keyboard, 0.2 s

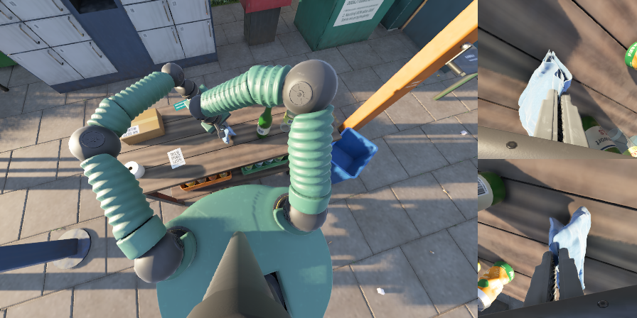R -68 637 412, 19 92 35, -72 37 -58, 7. L -120 635 477, 38 92 10, 73 -36 58, 4. Base. Camera 1600, 0 93 36, 100 0 0

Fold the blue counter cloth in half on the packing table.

R> a10 f20 s9 i2 l3 x2 L> a11 f20 s9 i3 l3 x4
